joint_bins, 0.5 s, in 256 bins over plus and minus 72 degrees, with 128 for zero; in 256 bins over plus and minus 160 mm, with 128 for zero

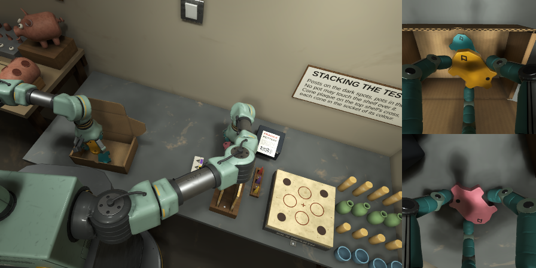R joints 76 61 -96 60 117 -83 -80, 501 -561 15, 0 0 -100, -22 97 0, 56, tips 0 -37 146, 33 18 146, -30 16 146. L joints 86 15 -96 113 116 -103 64, 393 3 104, -1 0 -100, -40 92 1, 57, tips 0 37 146, 31 -18 146, -32 -18 146. Torso joints 333. Base. Camera -119 -399 1034, 55 -1 -84, 7 -100 6

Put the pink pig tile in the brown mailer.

128 128 128 128 128 128 128 74 128 128 128 128 128 128 128 128 128 112 125 125 119 111 131 123 76 128 128 128 128 128 128 128 128 128 129 128 128 128
